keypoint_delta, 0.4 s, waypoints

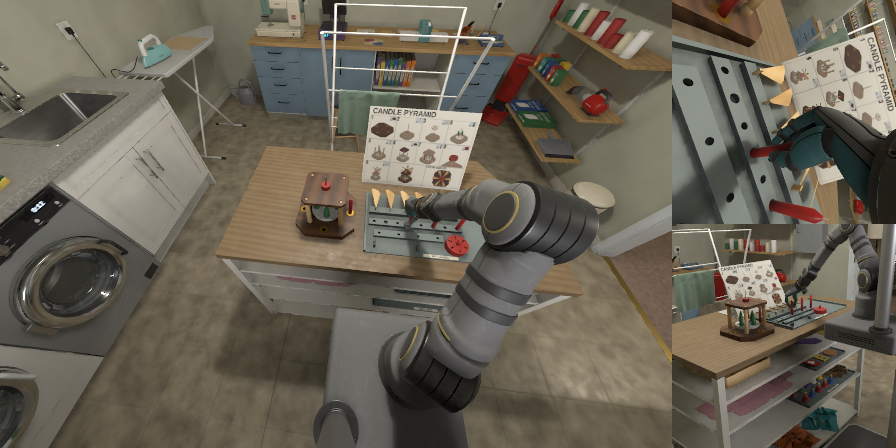R 275 640 491, 26 96 7, -25 0 97, 7, tips 13 30 105, 20 49 106, 5 50 105. Base. Camera 709, 0 81 58, 100 0 0

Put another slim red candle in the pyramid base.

R485476493498499512499499497t501508497i499496498m500495498 B500500500
